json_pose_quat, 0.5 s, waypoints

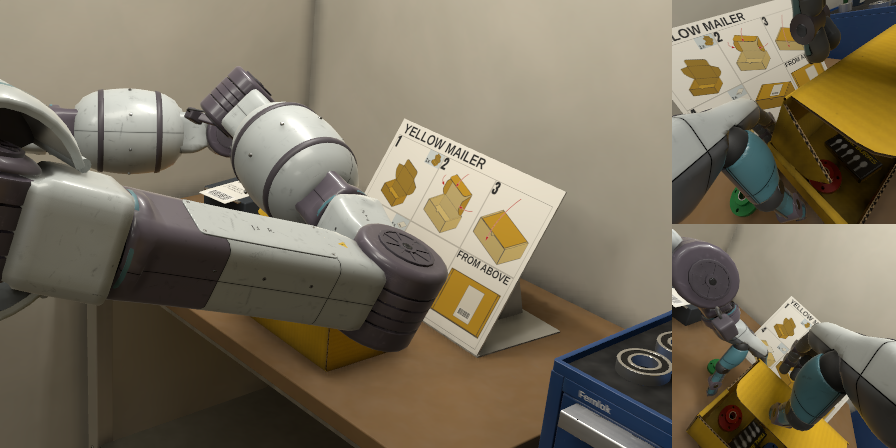R 761 150 223, 23 -2 -97, 95 20 22, 50, tips 21 23 153, 30 93 155, 6 93 155. L 829 219 71, -14 -28 -95, -89 46 -1, 100, tips 21 2 153, 30 -119 155, 5 -118 154. Base. Camera -324 -1127 873, 63 68 -38, 75 -65 7
{"right": {"position": [0.761, 0.150, 0.223], "rotation": [0.096, 0.628, 0.769, 0.068], "gripper": 0.050, "thumb": [0.021, 0.023, 0.153], "index": [0.030, 0.093, 0.155], "middle": [0.006, 0.093, 0.155]}, "left": {"position": [0.829, 0.219, 0.071], "rotation": [0.132, 0.513, -0.844, 0.085], "gripper": 0.100, "thumb": [0.021, 0.002, 0.153], "index": [0.030, -0.119, 0.155], "middle": [0.005, -0.118, 0.154]}, "base": [0.000, 0.000, 0.000]}

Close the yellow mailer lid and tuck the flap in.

{"right": {"position": [0.778, 0.150, 0.176], "rotation": [0.113, 0.626, 0.768, 0.081], "thumb": [0.022, 0.023, 0.154], "middle": [0.006, 0.094, 0.154]}, "left": {"position": [0.830, 0.219, 0.071], "rotation": [0.134, 0.512, -0.844, 0.085], "index": [0.030, -0.118, 0.155], "middle": [0.005, -0.119, 0.155]}}
